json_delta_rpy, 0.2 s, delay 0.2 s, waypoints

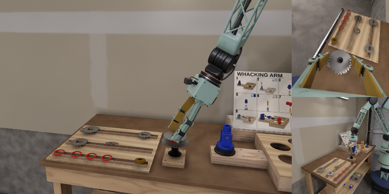R 424 568 123, -12 48 -87, 97 23 0, 98. Base. Camera -468 508 519, 94 19 -27, 20 -98 1

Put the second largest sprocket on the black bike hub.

{"arm": {"position": {"x": 0.0, "y": 0.0, "z": -14.0}, "rotation": {"roll": 0.3, "pitch": -0.1, "yaw": -0.5}, "grip": 0.50}, "base": {"forward": 0.0, "left": -0.5, "turn_left": 0.0}}
